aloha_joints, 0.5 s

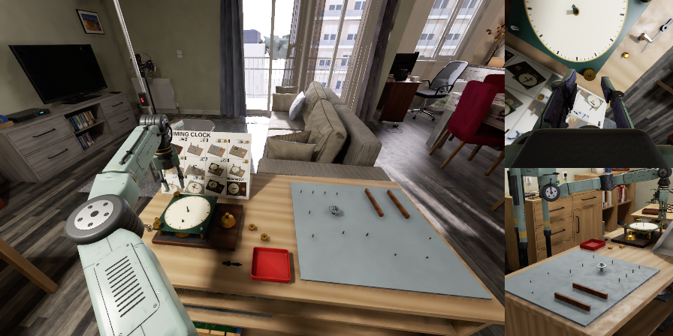R joints -42 96 81 49 -90 -100 155, 870 198 135, 0 -2 -100, -30 95 -2, 42. Torso joints 586. Base. Camera 244 -14 605, 82 -13 -56, -16 -99 0
[-0.735, 1.674, 1.422, 0.860, -1.571, -1.752, 2.699, 0.35, 0.586, 0.000, 0.000, 0.000]

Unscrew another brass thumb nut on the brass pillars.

[-0.739, 1.665, 1.428, 0.872, -1.553, -1.733, 2.723, 0.35, 0.586, 0.000, 0.000, 0.000]
